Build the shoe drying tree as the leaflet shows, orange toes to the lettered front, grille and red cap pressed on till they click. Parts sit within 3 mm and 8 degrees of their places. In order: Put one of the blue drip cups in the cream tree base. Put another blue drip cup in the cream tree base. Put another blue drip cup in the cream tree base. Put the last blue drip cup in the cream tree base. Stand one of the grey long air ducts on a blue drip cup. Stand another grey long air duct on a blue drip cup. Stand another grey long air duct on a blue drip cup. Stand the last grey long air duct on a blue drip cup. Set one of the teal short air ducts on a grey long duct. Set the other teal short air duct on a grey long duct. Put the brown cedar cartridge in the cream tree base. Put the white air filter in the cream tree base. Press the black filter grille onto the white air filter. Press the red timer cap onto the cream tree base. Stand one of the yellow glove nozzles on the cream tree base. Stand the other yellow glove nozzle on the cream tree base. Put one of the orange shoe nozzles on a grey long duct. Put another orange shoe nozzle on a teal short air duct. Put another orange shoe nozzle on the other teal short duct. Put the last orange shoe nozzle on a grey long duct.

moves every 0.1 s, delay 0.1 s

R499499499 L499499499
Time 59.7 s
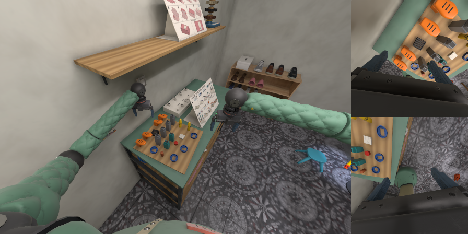C545 R569638357500600500600500495110e679584295 L447658405500600500600500495110e376645309

B500499501
B500495505
B500489511
B500483517
B500478522
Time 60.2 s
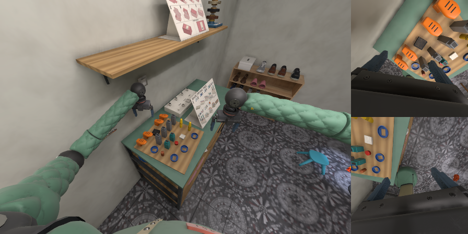C545 R569638357500600500600500495110e680584295 L447658405500600500600500495110e377645309

B500473527
B501469531
B501464536
B501460541
B501456546
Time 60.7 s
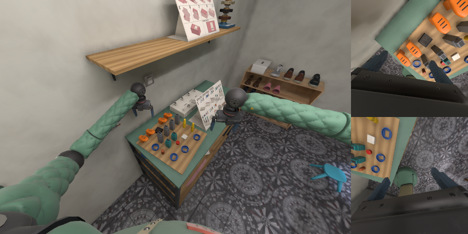C545 R569638357500600500600500495110e679584295 L447658405500600500600500495110e376645309

B502452549
B502448552
B502444556
B502443557
B502441559
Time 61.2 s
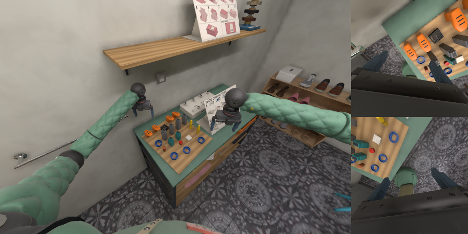C545 R569638357500600500600500495110e679584295 L447658405500600500600500495110e376645309

B502441560
R499498499 B503439563
B503438563
B503438563
B503440561
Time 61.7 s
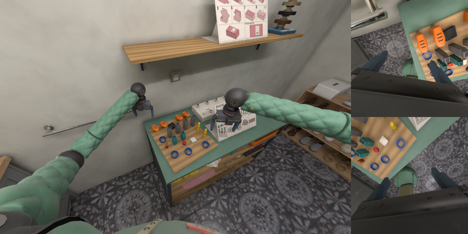C545 R569638358500600500600500495110e679584295 L447658406500600500600500495110e376645309

B502441560
B502442559
B502444557
B502445555
B502450551
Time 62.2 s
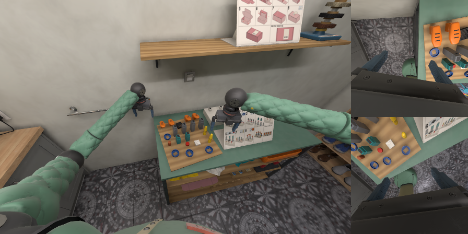C545 R569638357500600500600500495110e678584295 L446658406500600500600500495110e376645309

B502452549
B501456544
B501461539
L498498498 B501464537
B501469531
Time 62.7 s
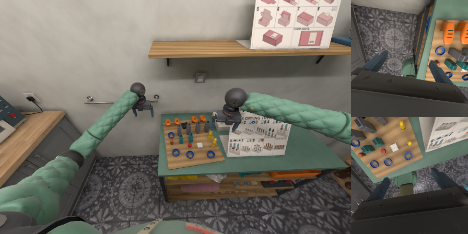C545 R569638357500600500600500495110e678584295 L446658405500600500600500495110e375645309

B500474526
B500480521
B500485515
B500491509
B500496505
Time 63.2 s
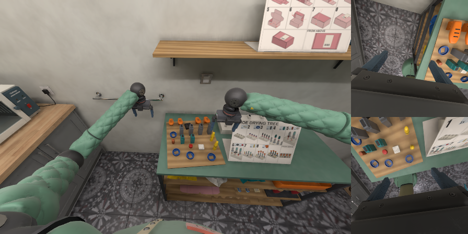C545 R569638357500600500600500495110e678584295 L446658405500600500600500495110e375645309

hold
hold
hold
hold
hold
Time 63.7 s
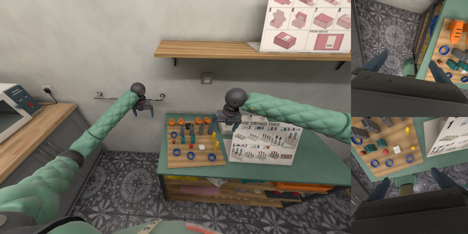C545 R569638357500600500600500495110e679584294 L447658405500600500600500495110e376645309

Re497495506
Re499485507
Re499480508
Re498482508
Re498481508
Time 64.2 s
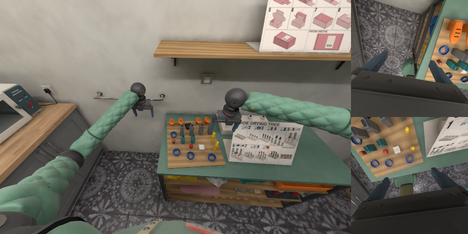C545 R569638357500600500600500495110e679577296 L447658405500600500600500495110e376645309

Re498480508
Re497481508
Re497481508
Re497480508
Re495481509
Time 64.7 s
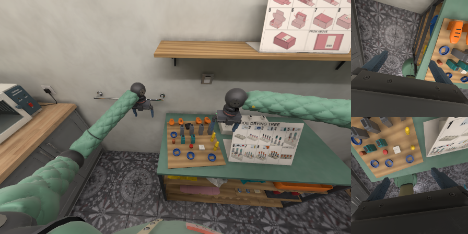C545 R569638357500600500600500495110e679565298 L447658405500600500600500495110e376645309

Re496481508
Re495485508
hold
hold
hold
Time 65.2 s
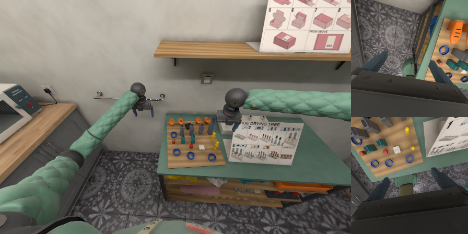C545 R569638357500600500600500495110e679559299 L447658405500600500600500495110e376645309

R499491496 L494501499500499500500e493492503
R498488492500501500500 L487505499e482484502
R497508489500503500500 L477508498500498500500e472477499
R496535489500504500500 L471511498500497500500e467473496
R496551492500504500500 L472511499500497499500e472475496
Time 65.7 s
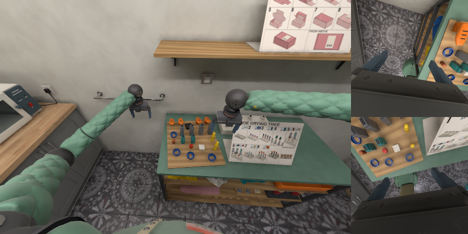C545 R568642354500600500600500492110e679561299 L439662405499600500600501498110e364636307

R497554495500505500500 L478510499500497499500e483486496
R499555497500505500500 L486506499
R500556497501505500463e489527511 L492503498500499500500
R501556497501505500500e489524511 L496500499
R500553497501504500500
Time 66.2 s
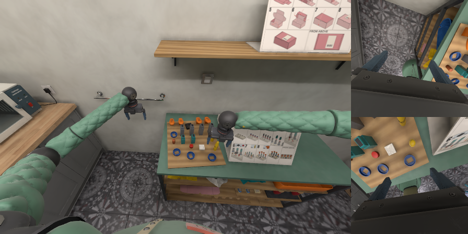C545 R568673352500600500598500482083e676574302 L432666405500600500600500501110e357631304

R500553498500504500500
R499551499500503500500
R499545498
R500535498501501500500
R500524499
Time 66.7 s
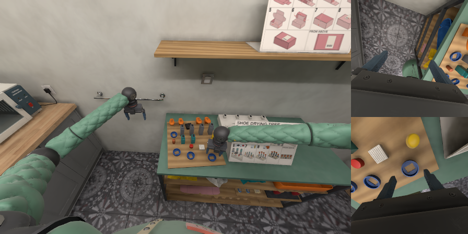C545 R568698352500600500598500478073e671587305 L432666405500600500600500501110e357632304

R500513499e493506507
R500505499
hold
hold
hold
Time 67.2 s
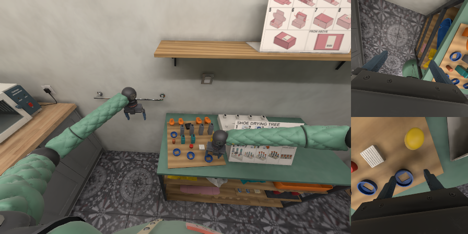C545 R568702352500600500597500478073e670589306 L432666405500600500600500501110e357632304

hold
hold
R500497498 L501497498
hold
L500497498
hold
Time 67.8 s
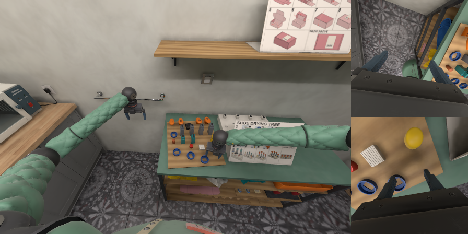C545 R568702352500600500597500478073e670588306 L432665404500600500600500501110e357631304

hold
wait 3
R500494499500497500500
R498488498500494500500
R489484495500490500500
R480484493500487500500
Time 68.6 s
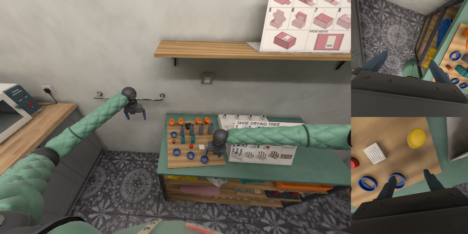C545 R566698351500600500599500486073e670587307 L432665404500600500600500501110e357631304

R474492492500486500500
R474502492500486500500
R480510493500487500500
R489513496500490500500
R496511497500494500500
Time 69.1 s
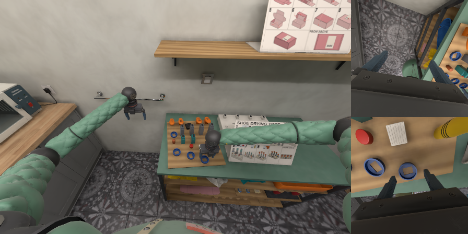C545 R555700348500600500600500510073e664589314 L432665404500600500600500501110e358631304

R499507498500497500500
hold
hold
hold
hold
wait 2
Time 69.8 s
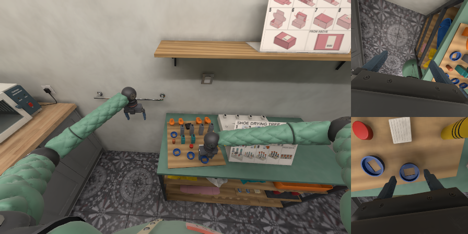C545 R555702348500600500599500513073e662590314 L432665404500600500600500501110e357631304

R501506499
R501512499
R500514499
R500510498e494505505
R501506498e495501505
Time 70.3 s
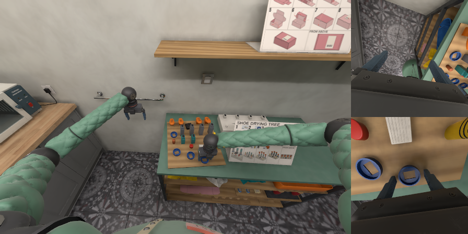C545 R555707348500600500599500513073e661593315 L432665404500600500600500501110e357631304

Re496502503
hold
hold
R500498499501500500480
hold
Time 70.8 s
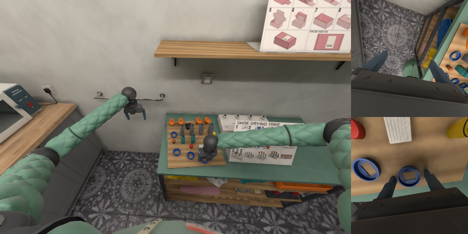C545 R555708348500600500599500512073e661593315 L432665404500600500600500501110e357631304

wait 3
R500499499500500500495
hold
hold
R501490500
R501480501
R503466506
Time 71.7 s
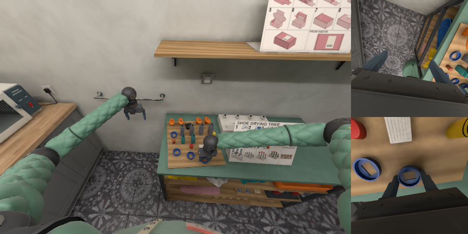C545 R555705348500600501599500512056e662591315 L432665404500600500600500501110e357631304

R506456512
R510455522
R514457530e505473502
R518465536e502475504
R520471540
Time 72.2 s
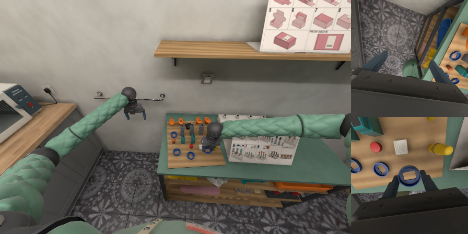C545 R560685359500600500599500512056e666577314 L432665404500600500600500501110e357632304

R523477543
R525482542500501500500
R528485542500507500500
R530488542500514500500
R533490541501518500500e497497504
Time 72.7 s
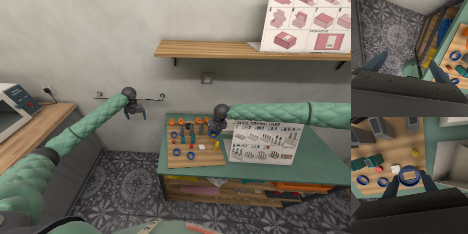C545 R572674382500600500600500506056e668572313 L432665404500600500600500501110e357631304

R536491538501519500500
R540492534501519500500
R542494529501518499500
R546495525500518499500
R548497521500518500500
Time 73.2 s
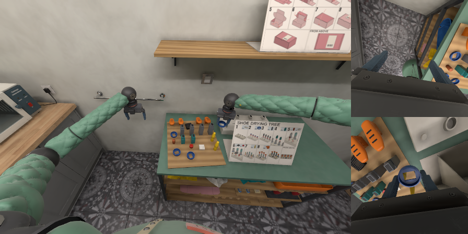C545 R593671401500600500596500471056e670570310 L432665404500600500600500501110e357631303

R550498518501519500500e503501496
R550499516501518500500e502502497
R551500514500518499500e501502498
R550502513500518499500e499506500
R551502514500519500500e498506502
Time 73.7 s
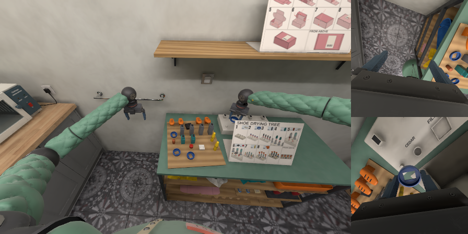C545 R620671411500600500580500441056e674570305 L432665404500600500600500501110e357631303

R551503514500519500500e496506504
R550504513501518499500
R549503514501518499500
R551504515500518499500
R550504517500518500500
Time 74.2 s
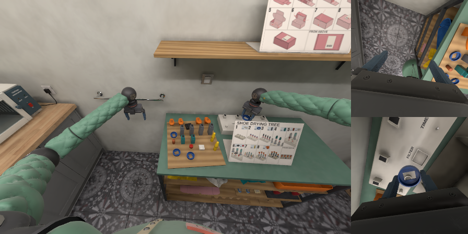C545 R647675420500600500556500417056e674573304 L431665404500600500600500501110e357632303

R549506517501519500500
R547506517501518499500
R547505517500518499500
R547507517500518499500
R546508517501517499500
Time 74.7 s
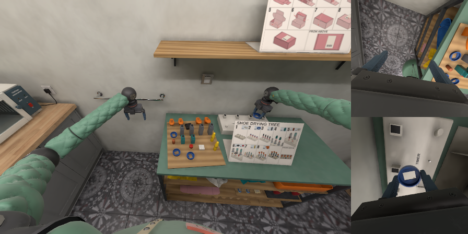C545 R674679430499600499524499403056e667579311 L431665404500600500600500501110e356631303

R542509517501517499500
R534509513500514499500
R525508509500510499500
R515507504500506499500
R506505500
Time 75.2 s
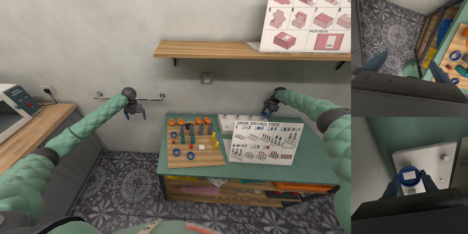C545 R694685438499600499499499400056e650589325 L431665404500600500600500501110e356631303

R499502496
R497498495
hold
hold
R495496494
